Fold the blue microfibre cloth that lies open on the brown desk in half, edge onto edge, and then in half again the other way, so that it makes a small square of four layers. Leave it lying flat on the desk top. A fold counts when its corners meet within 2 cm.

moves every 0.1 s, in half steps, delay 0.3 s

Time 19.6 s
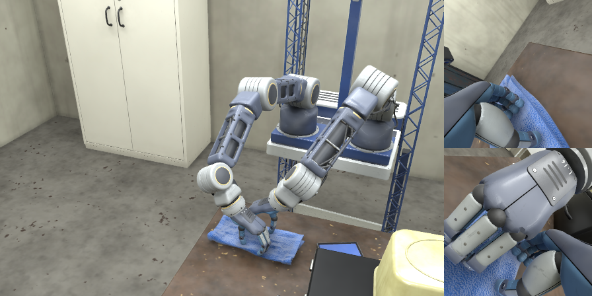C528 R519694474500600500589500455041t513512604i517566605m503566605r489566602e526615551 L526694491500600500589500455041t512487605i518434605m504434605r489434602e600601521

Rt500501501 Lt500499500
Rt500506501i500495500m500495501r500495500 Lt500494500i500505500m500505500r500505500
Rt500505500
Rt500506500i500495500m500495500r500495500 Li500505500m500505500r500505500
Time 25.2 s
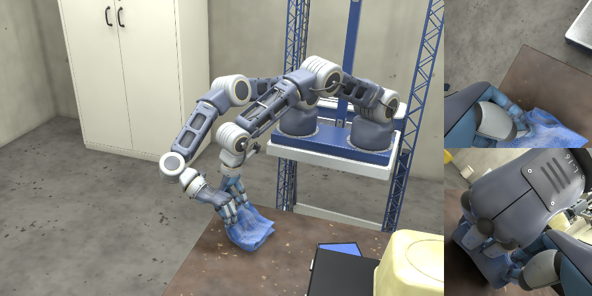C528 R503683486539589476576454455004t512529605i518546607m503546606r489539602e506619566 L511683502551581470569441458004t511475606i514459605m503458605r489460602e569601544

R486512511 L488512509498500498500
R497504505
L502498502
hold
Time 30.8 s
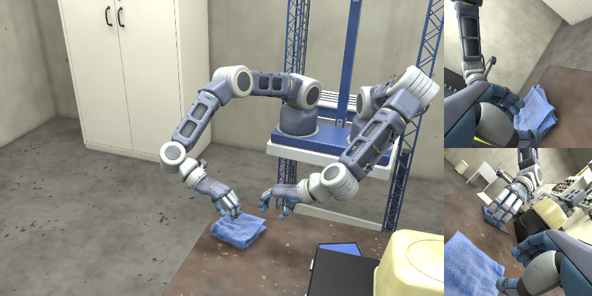C528 R505677486538591482574459447036t512515604i517563605m504564605r489564602e508612568 L534679490464593508580536452036t512485605i518437605m503436605r489436602e623600515

R558518482499494494500 L482520512506496521500
R542514487499496496500 L488514509505498515500
R523506493
L498498502
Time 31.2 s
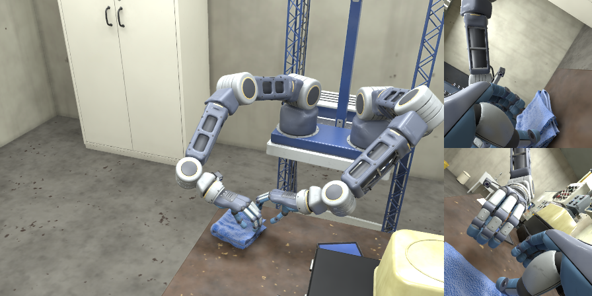C528 R517681481543589483575454451036t512515604i517563605m504564605r489564602e511616562 L529683493449585513574551456036t512485605i518437605m503436605r489436602e629612509

hold
R500498502
hold
hold
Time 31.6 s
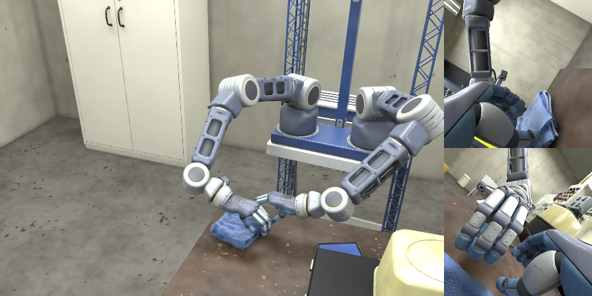C528 R523683479545588484575453453036t513515604i517563605m504564605r489564602e512618561 L527685494443581514571557458036t512485605i518437605m503436605r489436602e630617507

R495514507 L496516503
R490530510 L491530504
R491534508 L487530507
R496524503 L489518506
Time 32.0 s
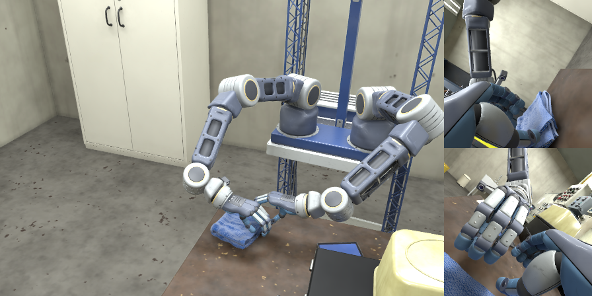C528 R523683479545588484575453453036t513515604i517563605m504564605r489564602e512618561 L527685494443581514571557458036t512485605i518437605m503436605r489436602e630617508

R497512495 L495508503
R495504487 L500502502
R494498481
R496498480
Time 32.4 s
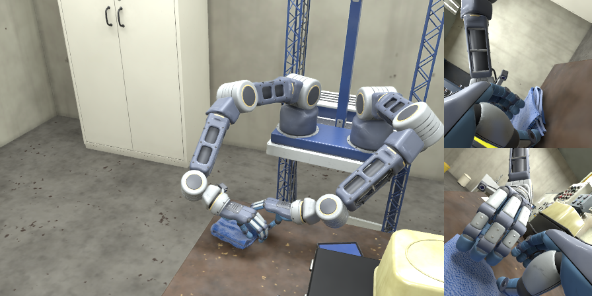C528 R521690479545588484575453453035t513516604i517563605m504564605r489564602e511622560 L525691495443581514571557458036t512485605i518437605m503436605r489436602e628622506

R498500488t499498501
hold
hold
Rt498498500
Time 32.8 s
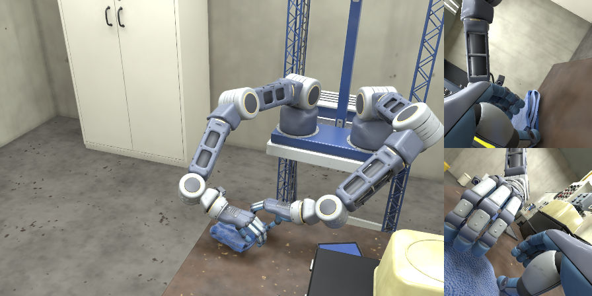C528 R520690476545588484575453453035t513516604i517563605m504564605r489564602e512627558 L525691495443581514571557458036t512485605i518437605m503436605r489436602e628622506

hold
Rt498497500
hold
L502496500
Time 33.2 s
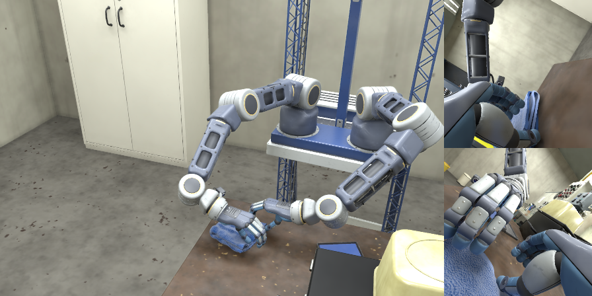C528 R520690475545588484575453453035t513516605i517563605m504564605r489564602e512628557 L525691495443581514571557458036t512485605i518437605m503436605r489436602e628622506

hold
Rt498496500
hold
hold
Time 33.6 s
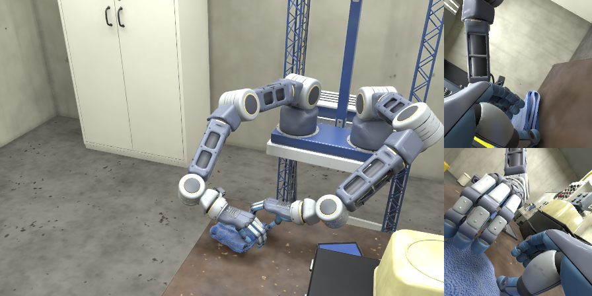C528 R520690475545588484575453453035t513516605i517563605m504564605r489564602e512628557 L525691495443581514571557458036t512485605i518437605m503436605r489436602e628622506

R500490502 L513496501
R501482504t498497500 L525492501
R504476507t498497500 L526484499
R504474511t500499500 L519478494
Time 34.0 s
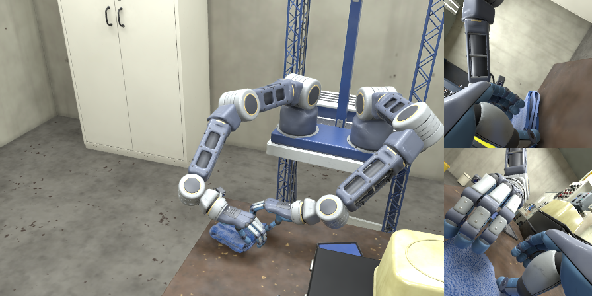C528 R520690475545588484575453453036t513515605i517563605m504564605r489564602e512628557 L525691495443581514571557458036t512485605i518437605m503436605r489436602e628622506

R507474513t501501500 L512474487
R507480513t501502500 L505476487
R506488509t501502500 L503484493
R503494505
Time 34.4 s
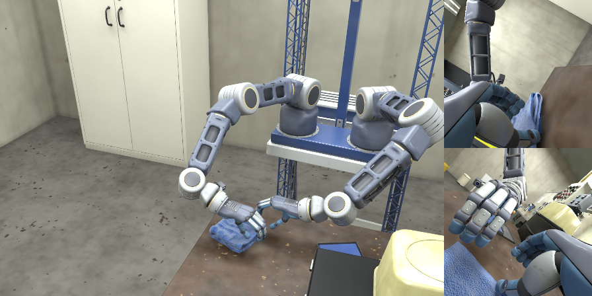C528 R520685477545588484575453453038t511513605i517563605m504564605r489564602e512623559 L530688493443581514571557458036t512485605i518437605m503436605r489436602e632619507

hold
hold
R482496510503500504500
R464494522504500509500
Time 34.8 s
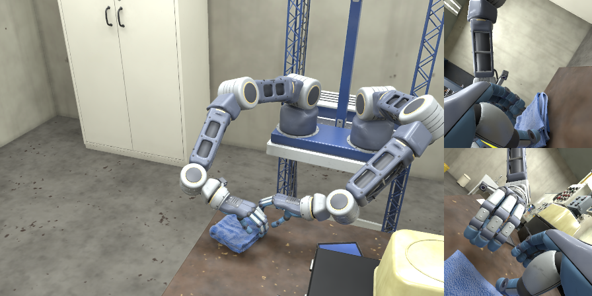C528 R521684478545588484575453453037t512514605i517563605m504564605r489564602e512620560 L531685492443581514571557458036t512485605i518437605m503436605r489436602e632617507

R447492531507502515500e498482509
R439494539510502518500
R438498546510502520500
R441504551510502520500
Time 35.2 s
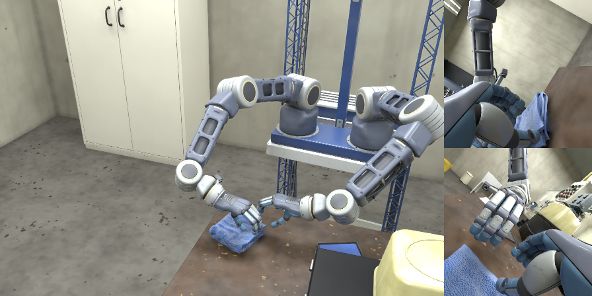C528 R516683481541590485576457452037t512514605i517563605m504564605r489564602e511619561 L530685492443581514571557458036t512485605i518437605m503436605r489436602e632618507

R451512557510500520500
R461522559508500519500
R474528544505500513500
R487532527504500507500
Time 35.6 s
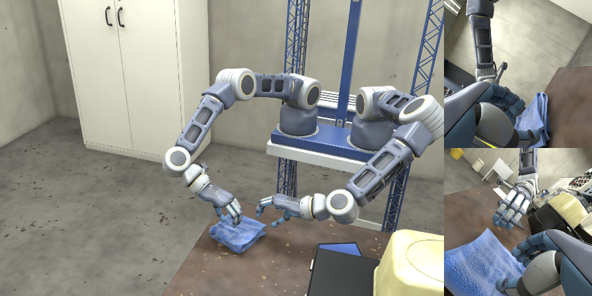C528 R502684491527596492581473448037t512514605i517563605m504564605r489564602e510613565 L530685492443581514571557458036t512485605i518437605m503436605r489436602e632618507

R495528513503500504500
R499520504
R496510503
R495502505
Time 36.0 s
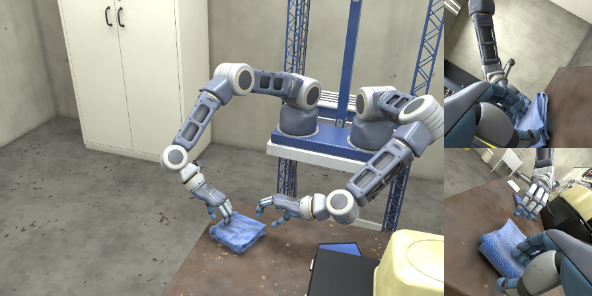C528 R497690499519598496583482447037t512514605i517563605m504564605r489564602e509610568 L530685492443581514571557458036t512485605i518437605m503436605r489436602e632618507

R491500508
R491500508
R491498508
R493498507i501500500
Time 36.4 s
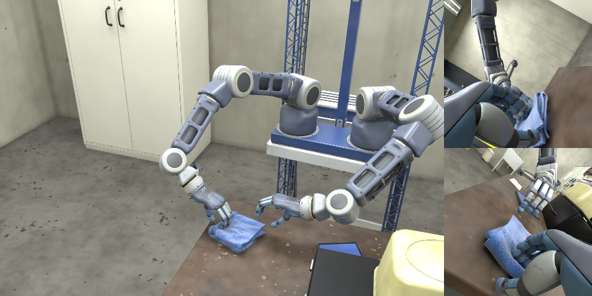C528 R496692500519598496583482447037t512514605i517563605m504564605r489564602e508612568 L530685492443581514571557458036t512485605i518437605m503436605r489436602e632618507

R495498505m500499500
hold
Rm499499500
hold
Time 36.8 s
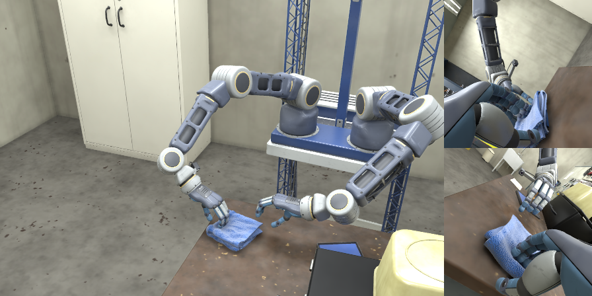C528 R494693501519598496583482447037t512514605i518563605m504564605r489564602e507612569 L530685492443581514571557458036t512485605i518437605m503436605r489436602e632618507

R502496502
R502482500498500498500m500499500
R500466492497500495500i499501500
R505458473494500491500i499500500
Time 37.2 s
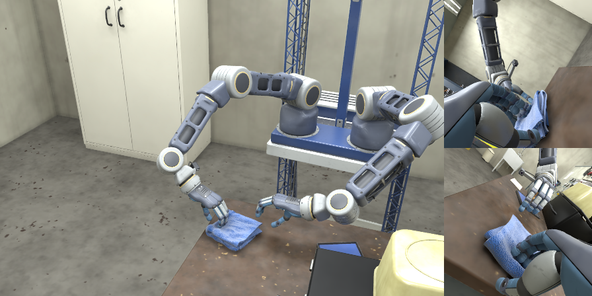C528 R494692501519598496583482447037t512514605i518563605m503564605r489564602e507612569 L530685492443581514571557458036t512485605i518437605m503436605r489436602e632618507

R515462454493498487500 L498500500
R525470444492498483500 L487504499
R533482442492498481500m500501500 L475508497
R544492446492500483500 L469510496
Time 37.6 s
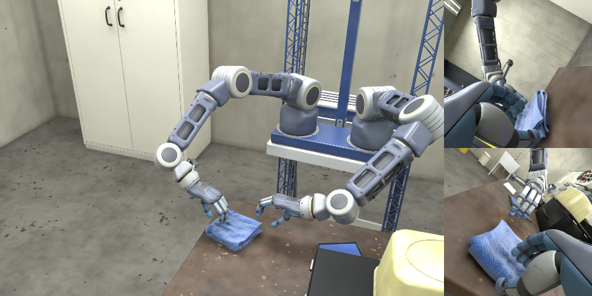C528 R495686497524597493582476447036t512514605i517564605m503563605r489564602e507612569 L530685492443581514571557458036t512485605i518437605m503436605r489436602e632618507

R554500454493500485500 L469514498
R562504463491500486500 L474516503
R561508469491500488500 L481516506
R554508476494498489500 L489514506
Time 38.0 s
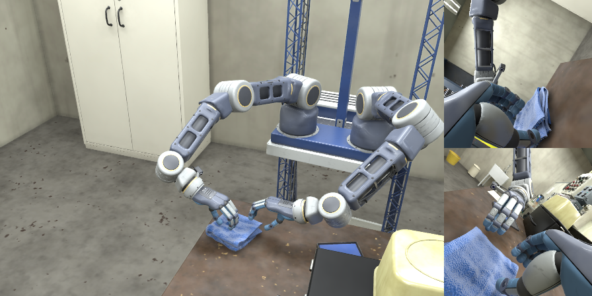C528 R503683484536593489579464450037t512514605i517563605m503564605r489564602e508622563 L525688491443581514570557458036t512485605i518437605m503436605r489436602e628620507

R541508483496498491500 L495512503
R523504493 L498506502
hold
R502496502
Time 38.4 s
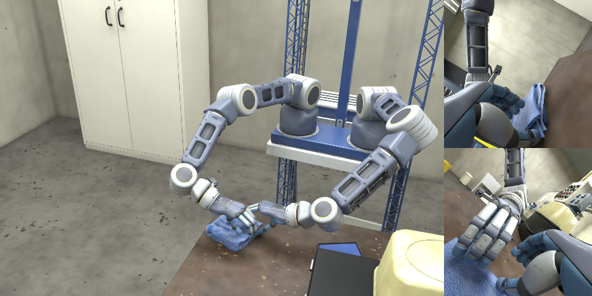C528 R515685478544588484575454453037t512514605i517563605m503564605r489564602e511625560 L521691492443581514571557458036t512485605i518437605m503436605r489436602e624624506

hold
R500500502 Lt501501500
R500512502 L500502502
R500522502 Lt501502500
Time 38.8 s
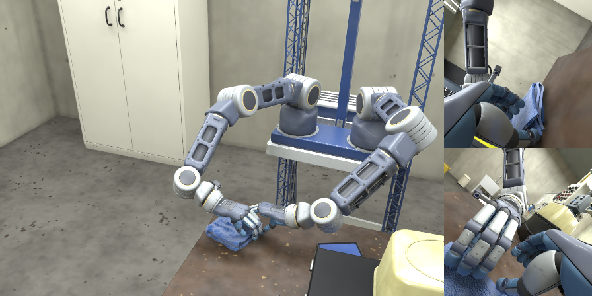C528 R517685477545588484575453453037t512514605i517563605m503564605r489564602e511625559 L521692492443581514571557458035t512484604i518437605m503436605r489436602e624625506

R502522502 L500502502
R500516502
R500508498 Lt501503501
R501502494 Lt501504501
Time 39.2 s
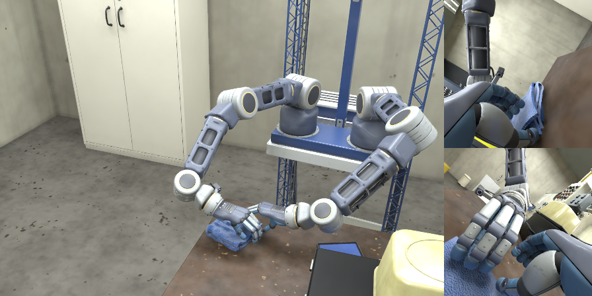C528 R517688477545588484575453453037t512514605i517563605m503564605r489564602e511627559 L521692492443581514571557458034t512483604i518437605m503436605r489436602e624625506

R500500492
R500500490 Lt501505501
R500500490
R498498492
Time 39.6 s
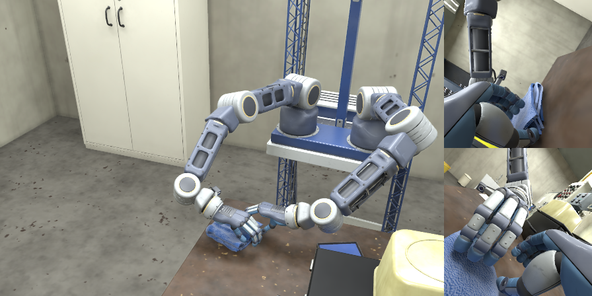C528 R517690476545588484575453453036t513515605i517563605m503564605r489564602e511630558 L521692492443581514571557458034t512483604i518437605m503436605r489436602e624625506

R499498496t498499500 Lt502505500
Lt502506500
R502490500t497499500
R500482500
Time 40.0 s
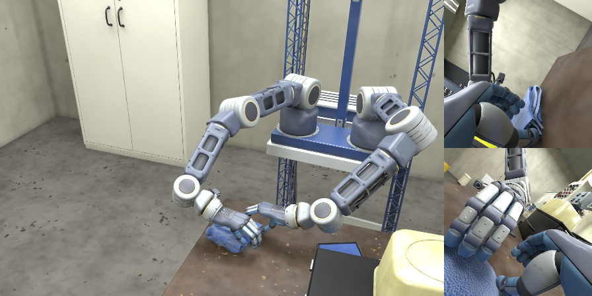C528 R516690474545588484575453453035t514516605i517563605m503564605r489564602e513633556 L521692492443581514571557458035t512483605i518437605m503436605r489436602e624625506

R500474502t497498500
R501474504 Lt502506500
R502482502t501500500
Lt502507501
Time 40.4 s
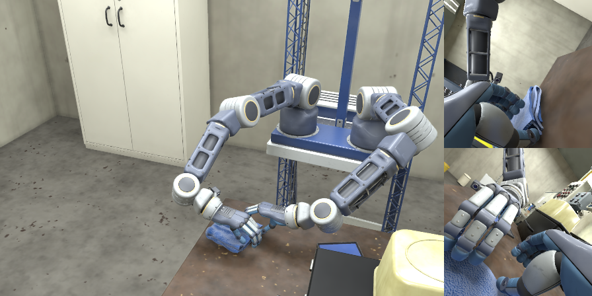C528 R516688473545588484575453453036t512515604i517563605m503564605r489564602e513633556 L521692492443581514571557458035t512484604i518437605m503436605r489436602e624625506

hold
hold
R486486511501502506500 L506492501
R468476523504502511500 L513484501
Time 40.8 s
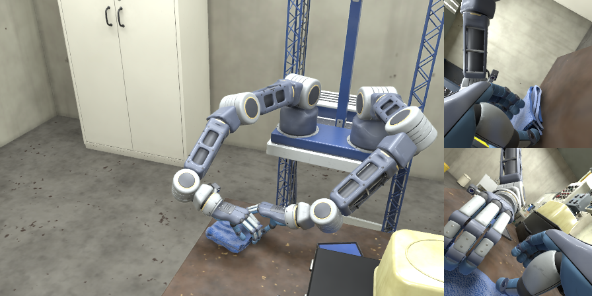C528 R516685473545588484575453453036t512515605i517563605m503564605r489564602e513630557 L521692492443581514571557458035t512484604i518437605m503436605r489436602e624625506

R452472534505502515500e493462516 L523476501
R444476544505502515500e491462516 L529472502t500498500
R442480553505500515500e486464523 L533472501t499495499
R442488557507500515500 L529476504
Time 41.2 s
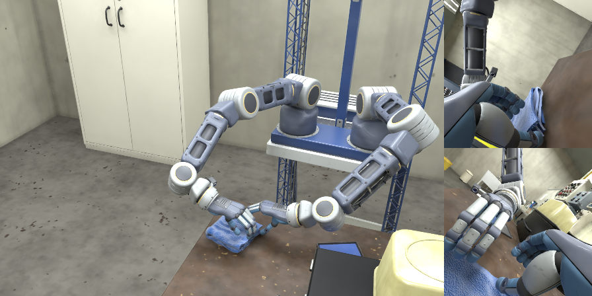C528 R512682476540590485577458451036t512515605i517563605m503564605r489564602e512627558 L523690492443581514571557458041t514490605i518437605m503436605r489436602e625623506

R448498564507502513500 L525484503
R458502566504502511500 L517488505t499499500
R466504562502502510500 L513492501
R475502548502502508500 L507494503
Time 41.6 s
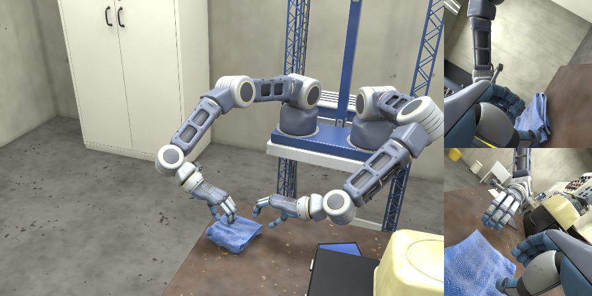C528 R499679488530595489580469449036t512515605i517563605m503564605r489564602e509618563 L529685492443581514571557458037t513486604i518437605m503436605r489436602e631618507

R487500527
L502498502
hold
hold
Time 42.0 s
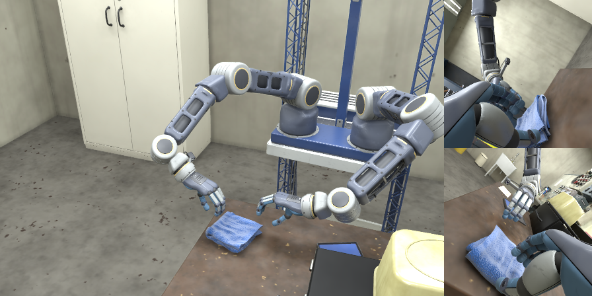C528 R492681498524597490581475447036t512515605i517563605m503564605r489564602e506610570 L531684492443581514571557458036t513485604i518437605m503436605r489436602e633617508

R509502506495502505500 L492506502
R517508513489504508500 L484514503
R522510520484504511500 L480518504
R527514521482506514500 L478518504
